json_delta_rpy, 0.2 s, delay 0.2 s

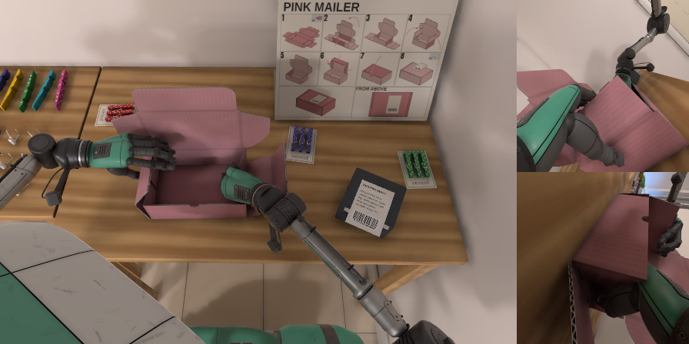R 524 -94 26, 81 -2 -58, 2 100 -1, 0, tips 15 40 123, 19 52 125, 6 50 125, -10 43 56, -22 42 51. L 499 93 94, 10 -67 -73, 7 74 -67, 96, tips 16 12 123, 21 -100 126, 4 -102 125, -12 -102 122, -28 -104 102. Base. Camera 110 -143 781, 49 0 -87, 0 -100 0

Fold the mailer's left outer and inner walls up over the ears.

{"left": {"position": {"x": -0.4, "y": 1.9, "z": 5.1}, "rotation": {"roll": -4.7, "pitch": 0.0, "yaw": -0.5}, "grip": 0.96, "thumb": {"thumb_x": -1.0, "thumb_y": -0.2, "thumb_z": -0.2}, "index": {"index_x": 0.2, "index_y": -1.4, "index_z": -1.4}}}
